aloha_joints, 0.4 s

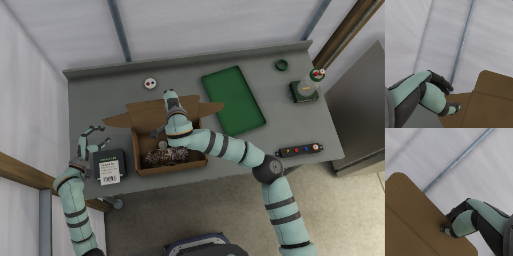R joints 101 22 -59 66 59 -94 95, 678 29 357, 44 -3 -90, 90 -5 44, 0, tips 13 32 104, 18 43 105, 4 44 105. L joints 36 34 12 96 82 -61 55, 623 270 291, 40 -85 -35, -91 -31 -28, 28, tips 13 -19 105, 18 -60 105, 3 -60 105. Torso joints 252. Base. Camera 236 82 1283, 33 -11 -94, -22 -98 4
[0.636, 0.602, 0.208, 1.680, 1.440, -1.062, 0.966, 0.35, 0.013, -0.019, 0.105, 0.018, -0.060, 0.105, 0.003, -0.060, 0.105, 1.761, 0.389, -1.032, 1.159, 1.038, -1.642, 1.656, 0.00, 0.013, 0.032, 0.104, 0.018, 0.043, 0.105, 0.004, 0.044, 0.105, 0.252, 0.000, 0.000, 0.000]

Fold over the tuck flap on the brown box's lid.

[0.638, 0.597, 0.206, 1.664, 1.442, -1.057, 0.952, 0.34, 0.013, -0.019, 0.104, 0.018, -0.059, 0.105, 0.004, -0.059, 0.105, 1.641, 0.453, -1.155, 1.501, 0.718, -1.755, 1.971, 0.00, 0.017, 0.058, 0.091, 0.016, 0.027, 0.097, 0.004, 0.036, 0.101, 0.253, 0.000, 0.000, 0.000]
